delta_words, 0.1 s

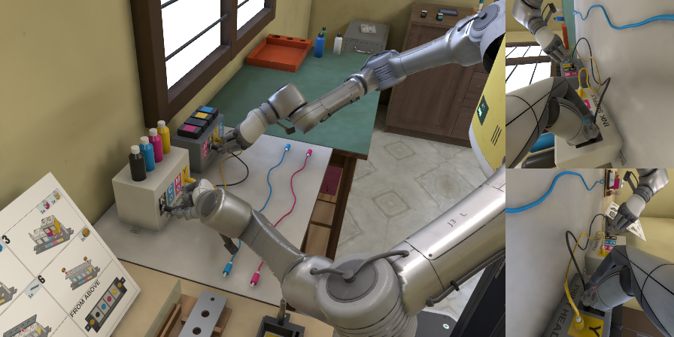R -58 668 1033, -77 58 25, -31 0 -95, 0, tips 17 42 135, 18 61 136, 7 47 72, -11 45 64. L -147 667 760, -78 57 26, -31 1 -95, 0, tips 17 -40 134, 18 -58 136, 7 -47 70, -11 -45 62. Base. Camera 727, 2 58 81, 100 -4 0

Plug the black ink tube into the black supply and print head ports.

R left 13 down 1 away 6 tipaway 0 open 1t501508498i501492498m500500500r500500499 L left 13 down 2 away 4 tipaway 0t501491498i501508498m500499501r500499501 B500500500
